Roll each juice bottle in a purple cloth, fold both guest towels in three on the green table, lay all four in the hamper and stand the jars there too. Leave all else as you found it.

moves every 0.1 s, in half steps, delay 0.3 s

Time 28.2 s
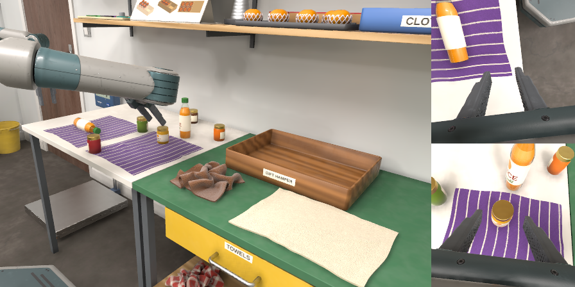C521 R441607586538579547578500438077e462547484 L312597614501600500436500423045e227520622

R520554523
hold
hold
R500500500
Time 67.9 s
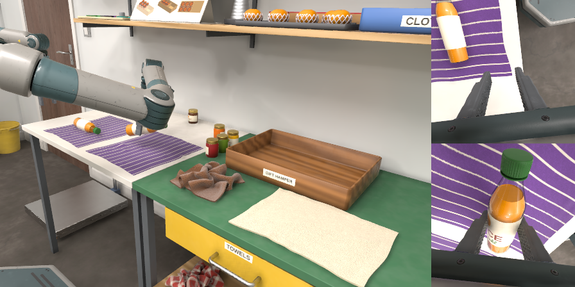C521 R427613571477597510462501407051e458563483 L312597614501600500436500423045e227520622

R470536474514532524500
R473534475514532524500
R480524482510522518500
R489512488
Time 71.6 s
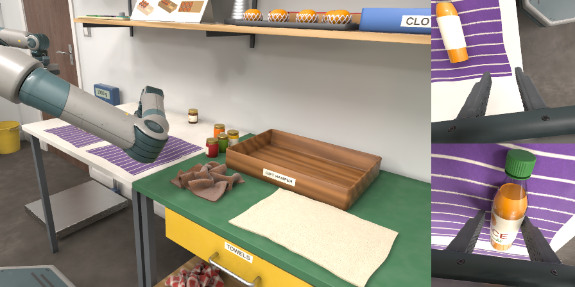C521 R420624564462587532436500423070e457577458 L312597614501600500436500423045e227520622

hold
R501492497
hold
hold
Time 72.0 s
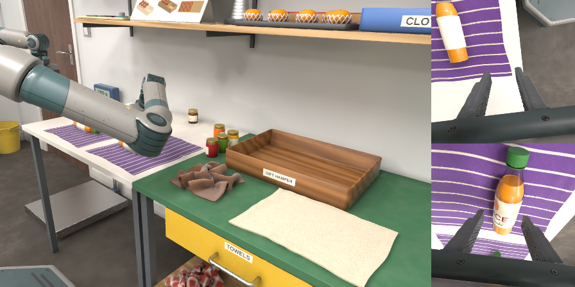C521 R422615562462587532436500423070e459573458 L312597613501600500436500423045e227520622

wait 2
R465492502496500493493 L499514503500502500497
R431486506488500486500 L497530507501502502494
R404482508484500480493 L498544511
R395480509481500476500 L496548512501500502497
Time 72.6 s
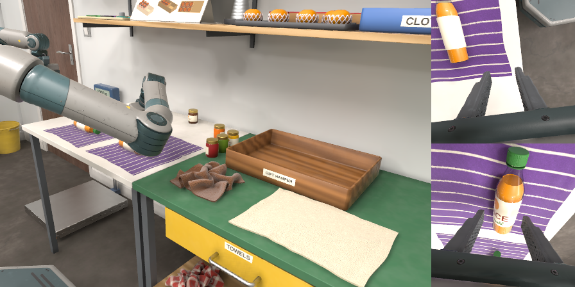C521 R422615562462587532436500423067e459573458 L312597614501600500436500423045e227520622

R394480507481500476493 L496550512
R392480508480500477500 L498546511
R389490518481500479493 L498540508
R384502528482500481500 L498530504502500499496
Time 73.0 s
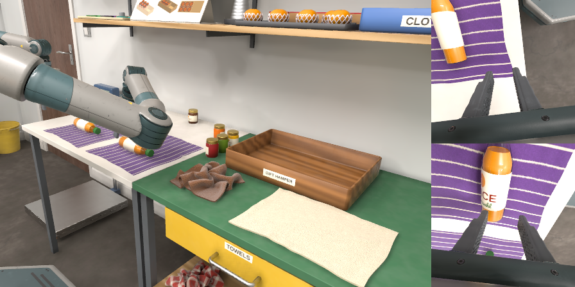C521 R407612563472593524436500423049e457572469 L311604615500600500435500424036e228522622

R379512539485500481494e429492645 L500526500
R377516543485500481500e428472646 L499522498
R378516544485500481496e422460645 L501520497
R379516543486498483493e417446641 L501520497500500500496
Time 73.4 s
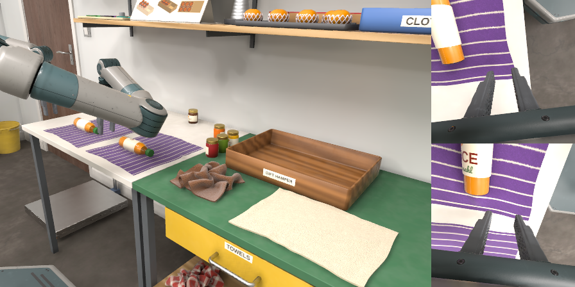C521 R389611567483598514436500424036e451571490 L311610617500600500435500424032e228525622

R379516543486498483496e404454633 L501522497
R384518540487500485500e399454622 L501522497
R415524529491500487500e426460587 L501526497
R454532514e458478545 L501532497
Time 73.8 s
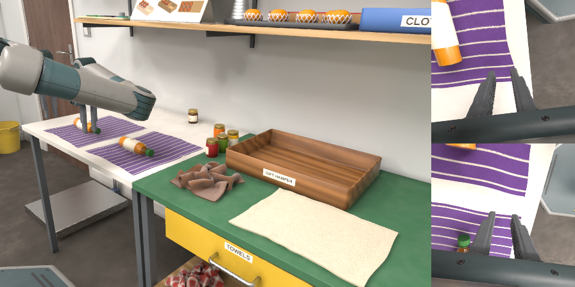C521 R367615575495600504436500423028e435564519 L311615617500600500435500424028e229527623

R483538504e485498513 L501538497
R496540498 L502540496
R499540498501500502500 L501540497
R501540497 L499538496
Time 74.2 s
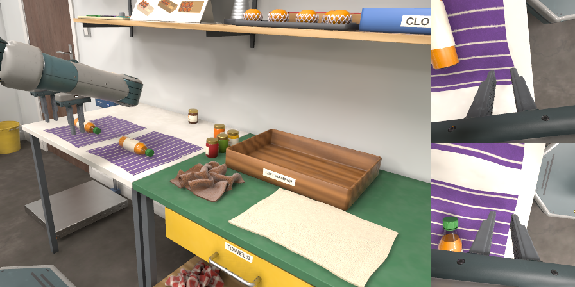C521 R357619579501600500436501423028e425560529 L311619617500600500435500424028e229529623

R499528498 L499528498
R501514497
R501504497
hold
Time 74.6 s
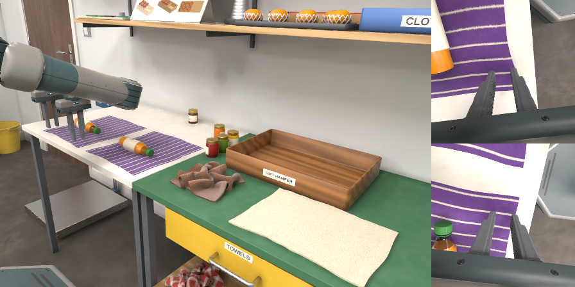C521 R357626579500600500436500423028e424562529 L311626617500600500435500424028e231531623

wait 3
L502498496
hold
L502496496
hold
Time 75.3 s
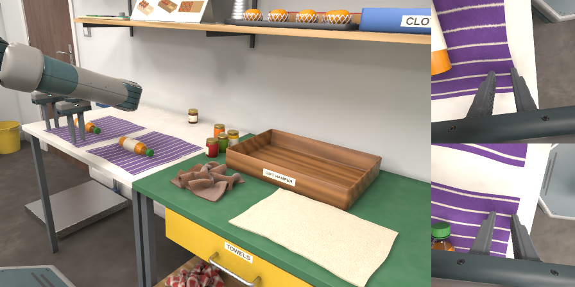C521 R357627579500600500436500423028e424563528 L311627617500600500435500424028e231532623

hold
R502504499 L502502499
R502508499 L502508499
R502514499 L502514499
R502514499 L502514499
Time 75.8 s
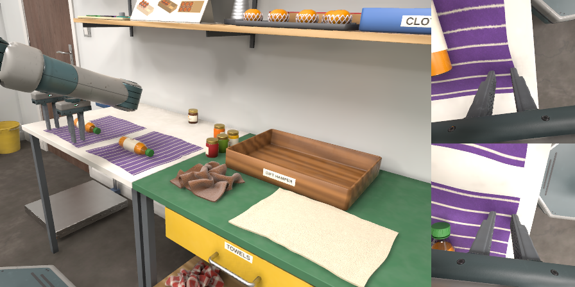C521 R357627579500600500436500423028e424563528 L311627617500600500435500424028e231532623

R502512499 L501512497
R502508499 L501508497
R502506499 L501506497e507498503
R499504498 L501504497
